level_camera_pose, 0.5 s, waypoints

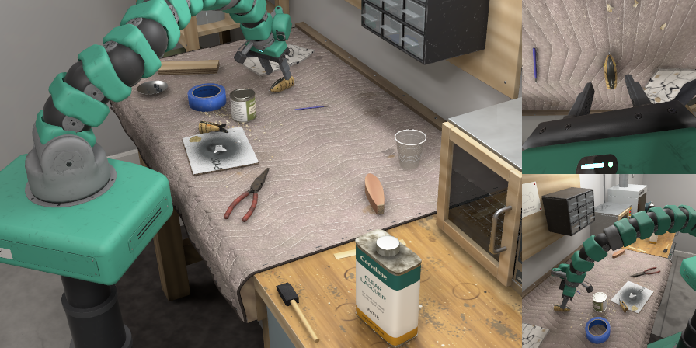R -14 918 1996, 26 92 31, -76 0 65, 56. Camera 980, -4 53 85, 100 7 0
R496729749526592531424500565056

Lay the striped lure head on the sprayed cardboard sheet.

R498739752530592526435500576056
